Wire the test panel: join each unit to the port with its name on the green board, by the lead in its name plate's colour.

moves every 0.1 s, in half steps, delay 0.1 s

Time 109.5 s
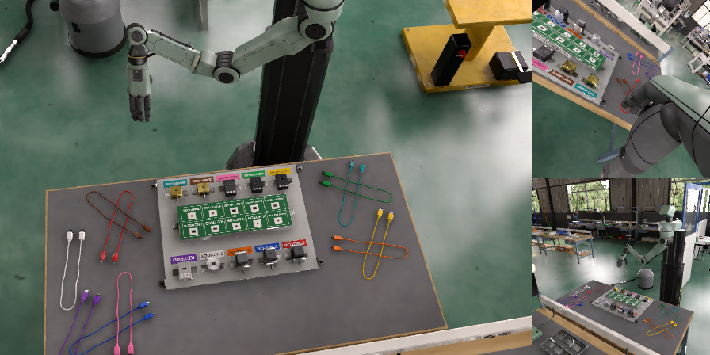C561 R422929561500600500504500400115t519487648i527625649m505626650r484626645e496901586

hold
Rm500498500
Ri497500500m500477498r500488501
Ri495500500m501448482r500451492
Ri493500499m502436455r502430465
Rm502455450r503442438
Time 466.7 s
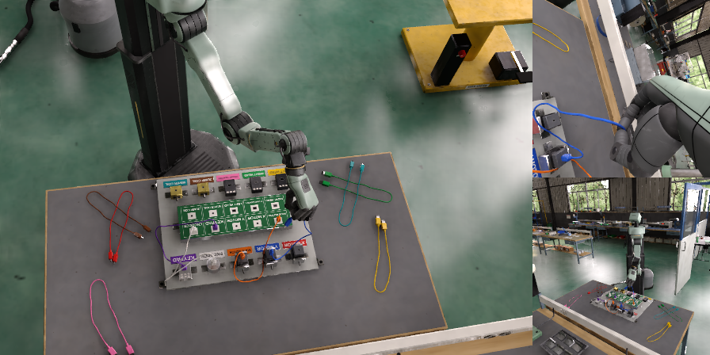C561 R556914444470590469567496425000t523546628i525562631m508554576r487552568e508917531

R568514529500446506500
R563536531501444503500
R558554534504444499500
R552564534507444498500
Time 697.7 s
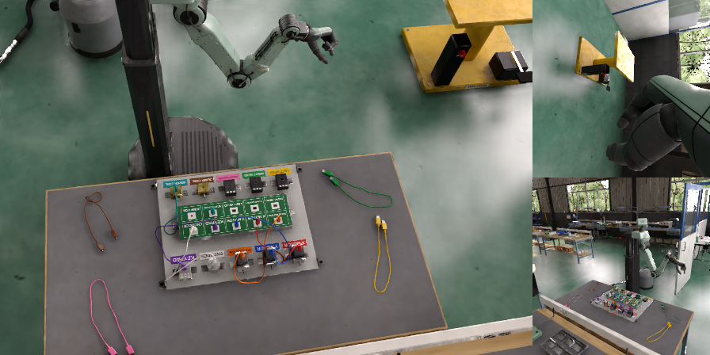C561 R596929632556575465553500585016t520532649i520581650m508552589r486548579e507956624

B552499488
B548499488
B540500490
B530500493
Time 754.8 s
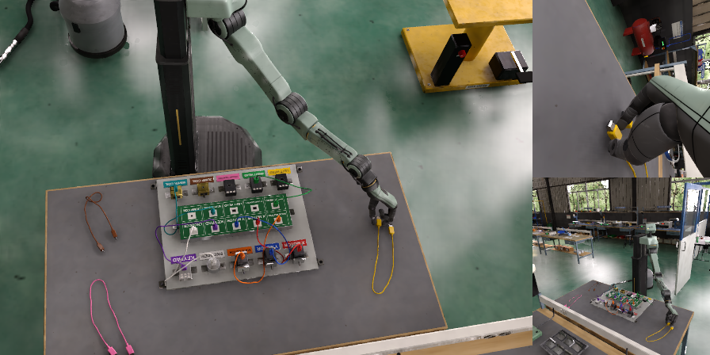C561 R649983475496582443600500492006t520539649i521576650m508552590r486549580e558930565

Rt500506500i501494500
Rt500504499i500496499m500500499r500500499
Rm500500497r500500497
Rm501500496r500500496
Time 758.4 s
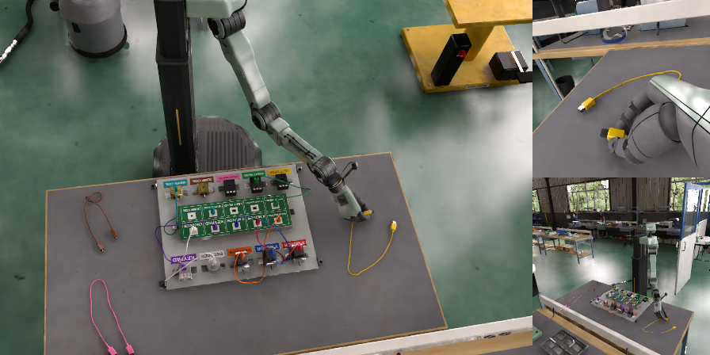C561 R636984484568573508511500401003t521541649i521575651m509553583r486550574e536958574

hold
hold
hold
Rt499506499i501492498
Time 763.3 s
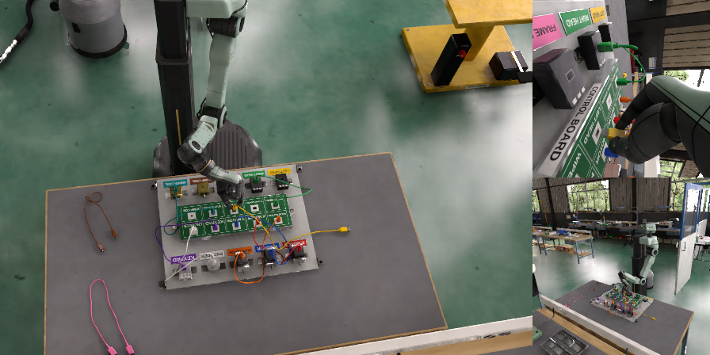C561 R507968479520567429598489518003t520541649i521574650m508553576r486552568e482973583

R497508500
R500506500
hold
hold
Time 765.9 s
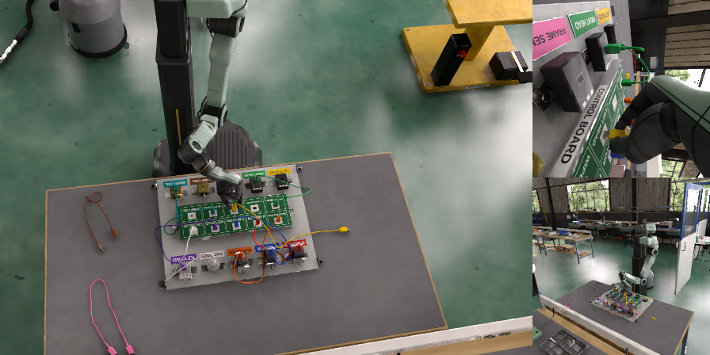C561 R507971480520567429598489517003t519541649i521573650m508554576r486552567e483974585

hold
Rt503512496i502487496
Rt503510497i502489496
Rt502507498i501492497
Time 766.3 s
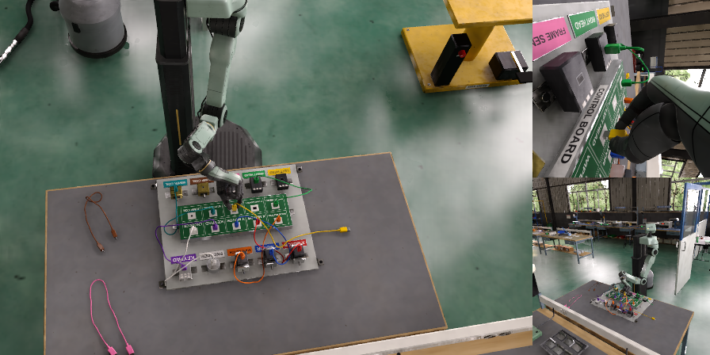C561 R507971480520567429598489517003t520542649i521573650m508554575r486552567e483974585

hold
hold
Ri501492498
R500502500
R499506499
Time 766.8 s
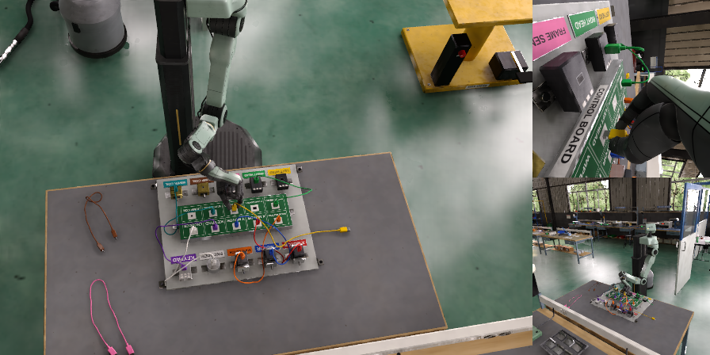C561 R507971480520567429598489517003t520541649i521573650m508554575r486552567e483974585

hold
R500506497t502510497i502489497
R500506497t502511497i502487496
Rt503513496i502486495
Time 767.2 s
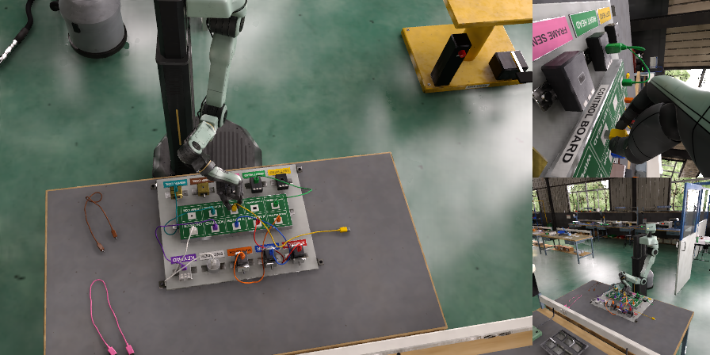C561 R507971480520567429598489517003t519542649i521574650m508554575r486552567e483974585

Rt503515496i502484495
Rt504516495i503483494
Rt504517494i503482494
R499506496
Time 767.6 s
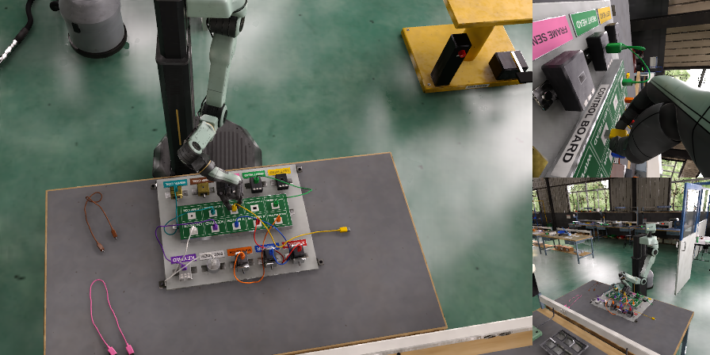C561 R507971479520567429598489517002t519542648i521573650m508554575r486552567e483974585

R500508494
R497508497500502500500
R496508498
R497510500500502500500
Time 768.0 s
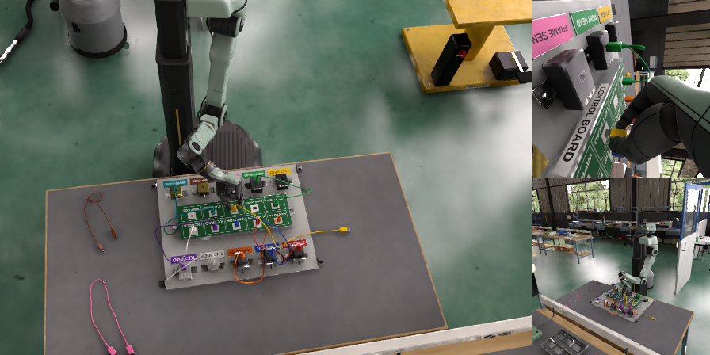C561 R506971479520567428598489517002t520543648i521574650m508554575r486552567e483974585

R500510500
R501510499501502501500
R503510497
R500510497
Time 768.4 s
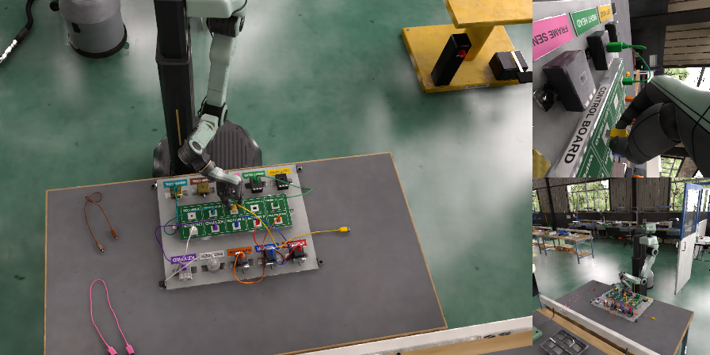C561 R507972479519567428598489516002t519543648i521574650m508554575r486552567e483974586

hold
R497506497
hold
hold
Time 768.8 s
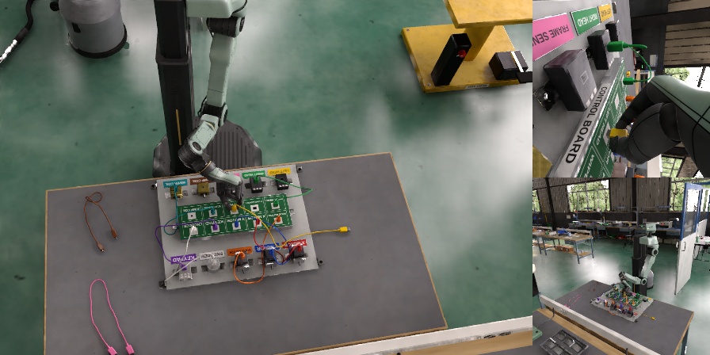C561 R507972479519567428598489516002t520543648i521574650m508554575r486552567e483974585

R497508497t504520493i504478492m500500501r500500501
R497512497t505531487i506467485
R497514497t506534485i507464483
R496516496t506534485
R496518496r500500499
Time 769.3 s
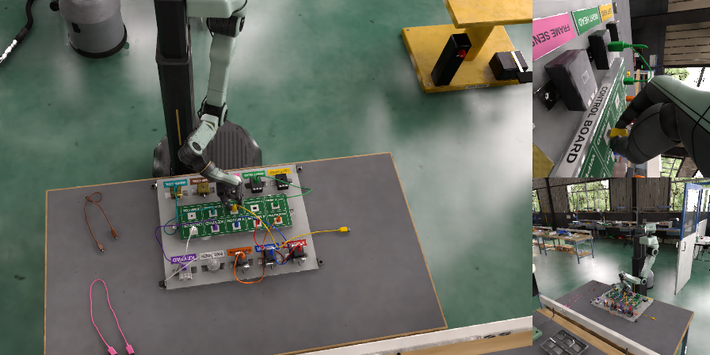C561 R506972479519566428598489516001t519544648i521574650m508554576r486552568e483974586

R496520496
R495522494
R495524494t505534484
hold
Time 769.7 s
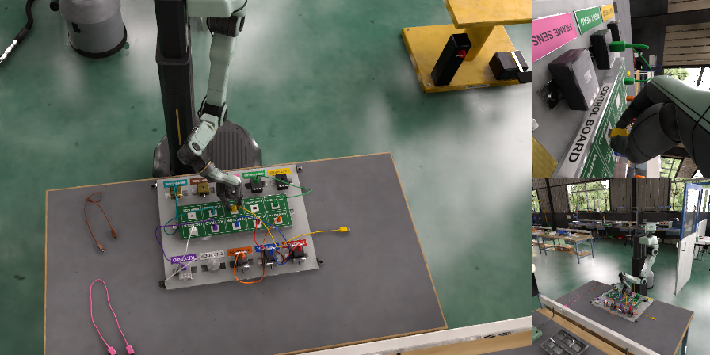C561 R506973479520566428598489516001t518545648i521574650m509554576r486552567e483974586

hold
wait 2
R495522494
R495524494
R495524494
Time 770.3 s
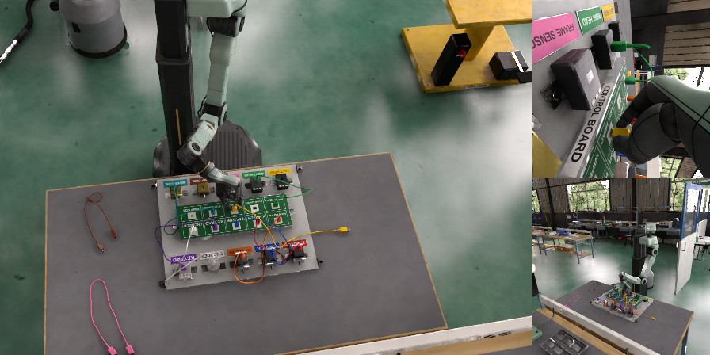C561 R506974479520566428598488516000t516546647i521576650m509554576r486552567e483974586

R493526493
hold
hold
hold
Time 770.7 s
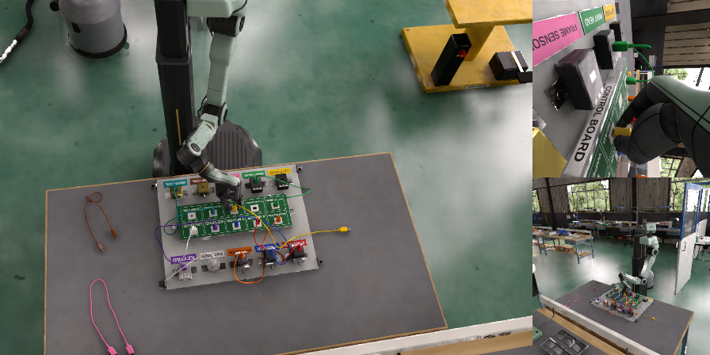C561 R506974479520566428598488516000t514548646i520577650m509554576r486552567e483974586

R495524491
R493526493
R493528493
R495528491
R495528491
hold
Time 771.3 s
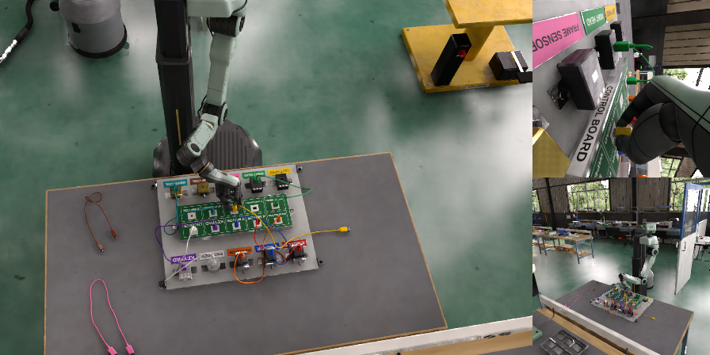C561 R506975479520566427598488516000t513549645i520578651m509554576r486552567e483975587

hold
hold
R493514490t506515495i504478493
R495502491t501500500i500499500
R497492491507500504500t500499500i499500500
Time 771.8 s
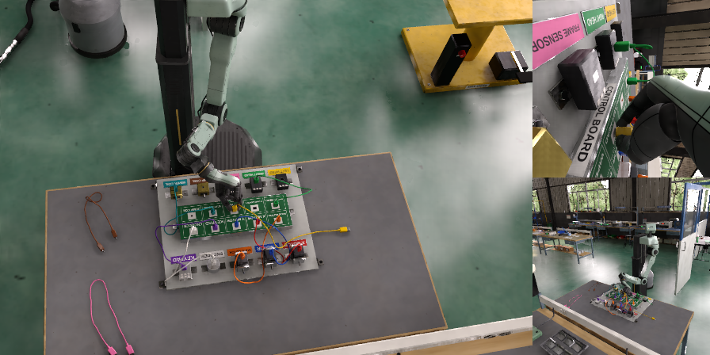C561 R505975479520566428598488516000t512550645i520579651m509554576r486552567e483975587

R503484494510498505500t499499500
R507476496508498503500t499499500i500499500
R510474499508498503500i500499499
R510474499510496505500t500497499i500502499
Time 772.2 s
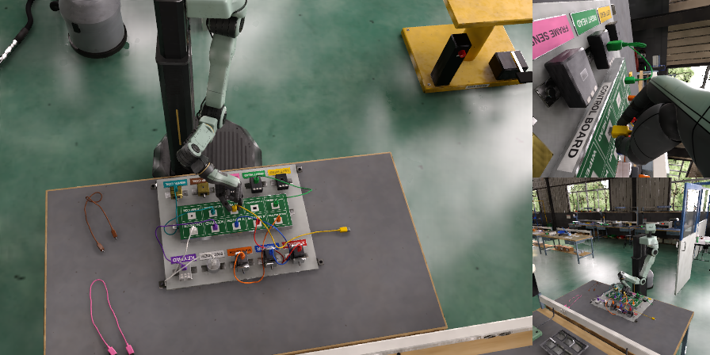C561 R506972478519571432598489516001t512547646i520581651m509554576r486552567e482973582

R508478500510496505500
R506486500t500497500
Rt502494502i500498500m500499505r500498505
Rt505493503i501496500m500500507r500499506
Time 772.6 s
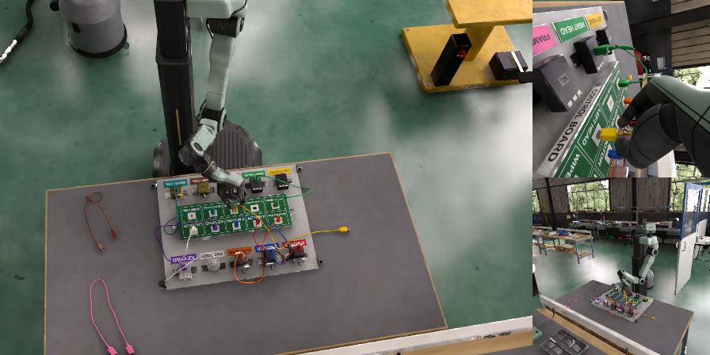C561 R507968479518575437598491518005t512545645i520583650m509554576r486552567e482970576

Rt506493503i501496500m499500507r500499506
Rt504495502i500497500m499500503r500499507
Rm500500503
R500502500t501498501r500499505
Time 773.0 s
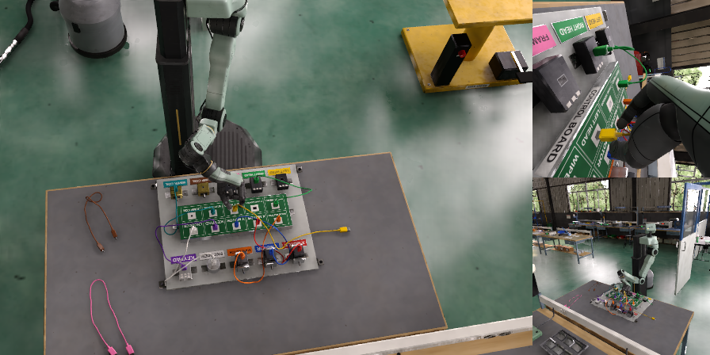C561 R508967479519575437598491518010t517537648i521579650m508554583r486550574e482970576

Rt501499500m500500503
Rm500500503
hold
Rm500500502
Rm500499502
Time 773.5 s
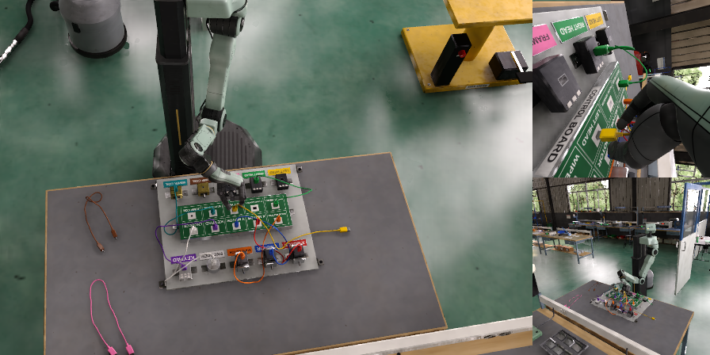C561 R508968479519575437598491518012t519535649i520578650m508553587r486549580e482970577

Rt501503500i501495500
R500498500t501504500i501494500
Rt500504500i501494500
Rt500504500i500499499
Rt500503500
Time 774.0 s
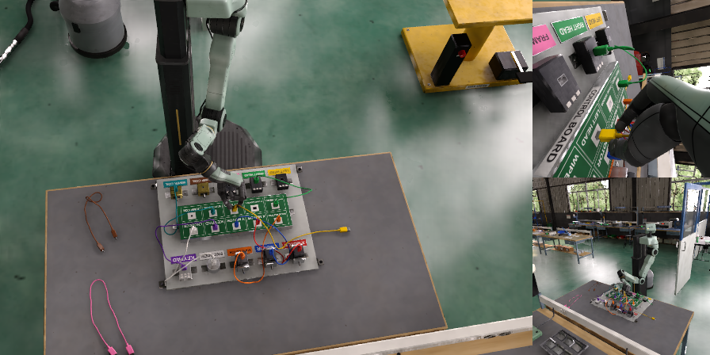C561 R508968479519575437598491518005t520539648i521573651m508553590r486549580e482970576

Rt500499500i500498500
Rt500502499i501492499m500500499r500500499
Rt500505498i501491498m500499496r500500496
hold
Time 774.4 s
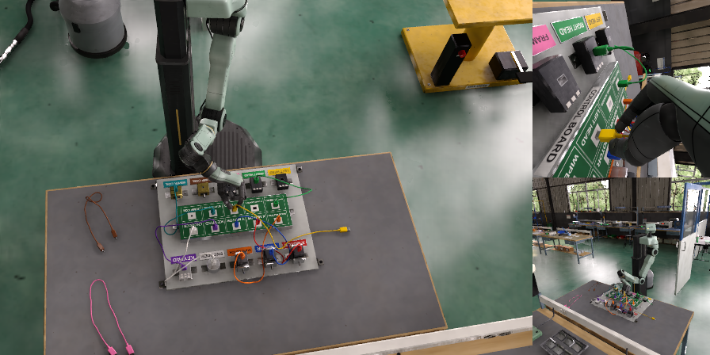C561 R508967479519575437598491518003t520539648i521571650m508553589r486549579e482970576

Rt501506498m500500496r500500496
Ri501493498m500500496r500500497
Rt501507499m500500496r500500497
Rm500500496r500501497
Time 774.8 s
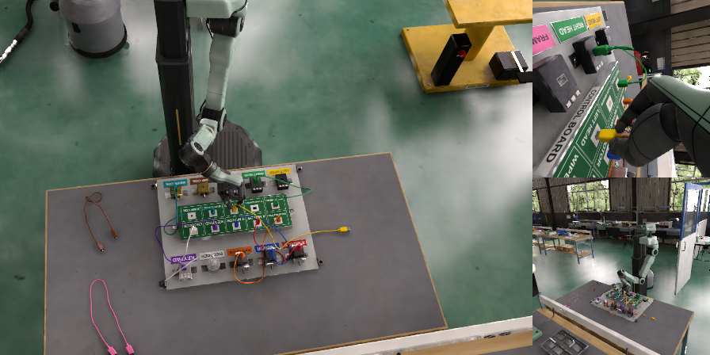C561 R508967479519575437598491518002t520540648i521571650m508552583r486549574e482970576

Ri501492498m500500496r500501497
Rt501508497i502490497m500500496r500501497
Rt501510497i502489496m500500497r500501497
Rt501511497i502487496m500501497r500501497
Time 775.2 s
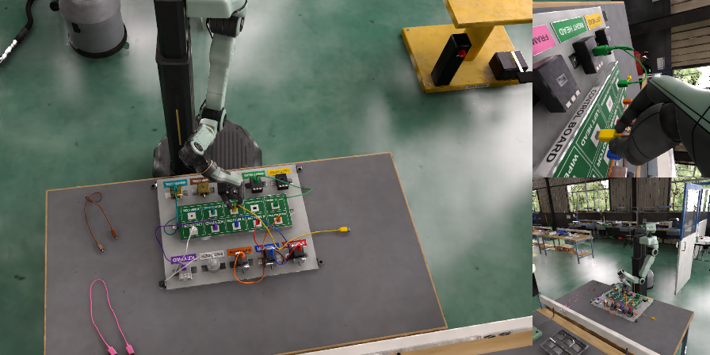C561 R508967479519575437598491518001t520541648i521571650m508552578r486550570e482970576

Rt501512496i502486495r500501498
R499502499t503525490i505474489m500501500r500501500
R497504497t504532486i506467484r500500501
R496510498t504526489i505473487m500500502r500500502
R496514498i505473486
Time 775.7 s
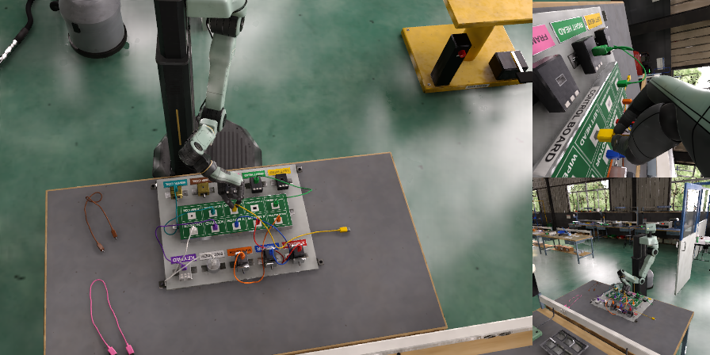C561 R508967479519575437598491518000t519547646i522565648m508554577r486551568e482969576

R496518498t504527488i505471485
R494520497t505528487i506469484
R494524497t505529487i506468484
R494526497t506529486i507467483
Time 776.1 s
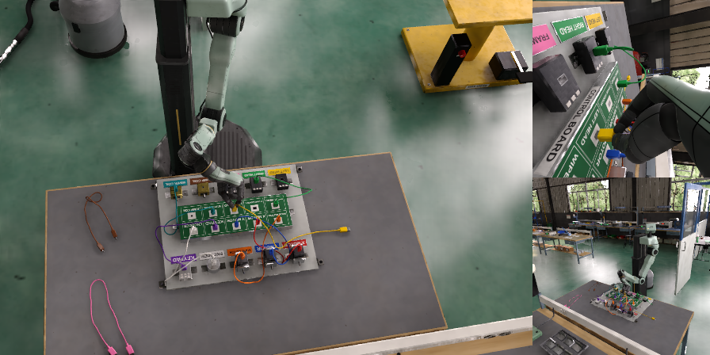C561 R507967479519574436598490518000t518548646i522566649m508553578r486551570e482970577

R494528497t506530485i507465482
R493532496t506531485i507464481
Rt506531484i507463480
Rt506533484i508462479r500500499
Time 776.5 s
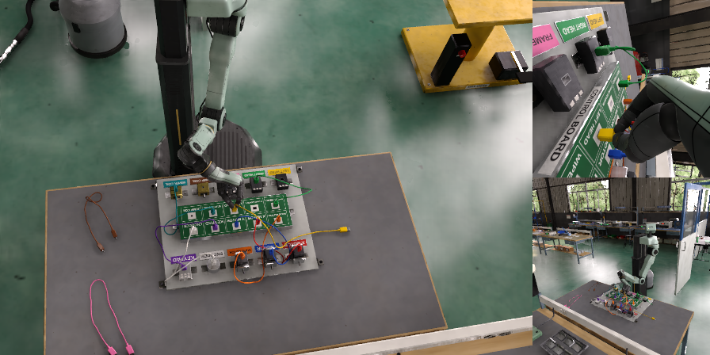C561 R507968479520574436598490519000t518549646i522566649m508553578r486551570e482970577

Rt506533483i508461478m500500499
Rt506534482i508460477
Rt507535481i509459476
R497520494t506530485i508463480m500500501r500500501
R497508494t503512495i503482492m500501504r500498505
R497502494t501490501i499505499m500499505r500497508
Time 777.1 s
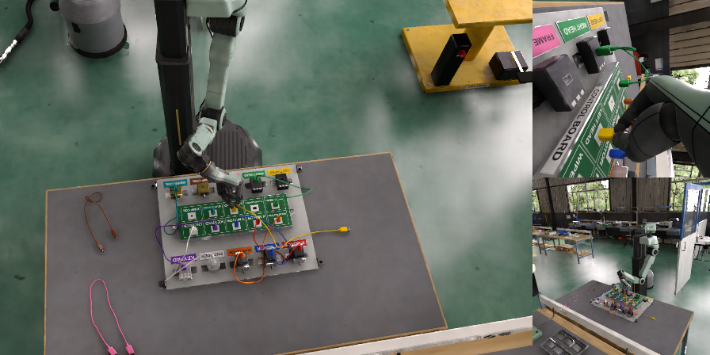C561 R507968479520574436598490518000t518550646i522567649m509553578r486551569e482970577

Rt501482503i498514501m499499509r500497508
Rt501480503i498515501r500499506
Rt500487502i498514501m500500506
Rt500497500i500505500
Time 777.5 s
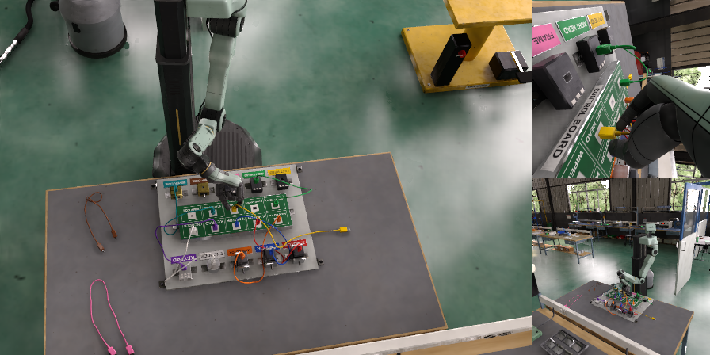C561 R506969478519575437598491518012t520534649i520578650m508552587r486548578e482970577

Ri500499500
hold
Rt500501500
R499498501
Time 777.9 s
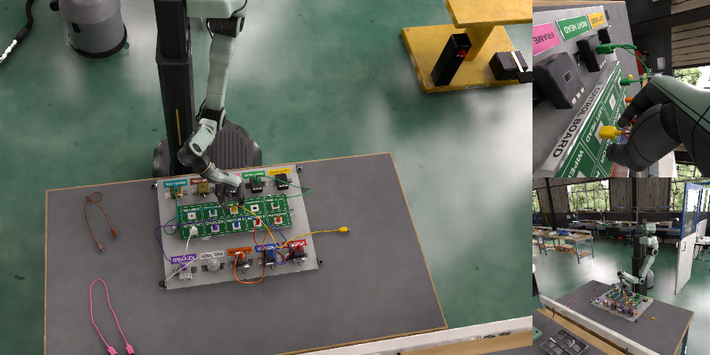C561 R506969478519575437598491518017t520531649i520582650m508552589r486548580e482970577

R498494507t500503500i500497500
R497486517t500508498i501492498m500500497r500501498
R496474528t500502500i500498500m499500500r500501500
R499460534503502497500t500498500i500502500
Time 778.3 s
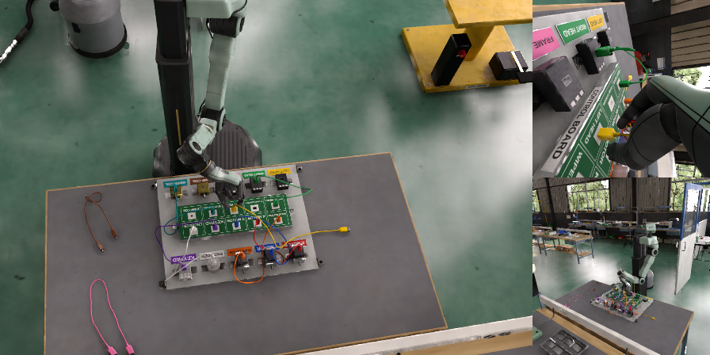C561 R506967480519575437598491518011t520534648i521578650m508552589r486548579e481970577

R515440524510510493500i499504501m500500502r500500501
R534424509520518489500
R561420492527526482500
R583426480532530478500
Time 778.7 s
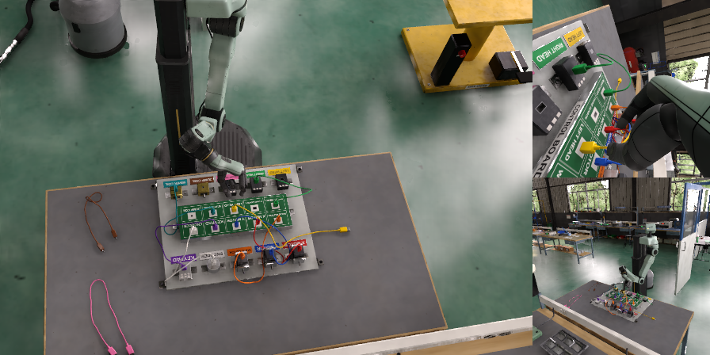C561 R509954485517579441598485509014t520533648i520580650m508552590r486549580e482968574

R600440475535534478500
R611454472536536477500
R618468471535538476500
R620482470536538474500
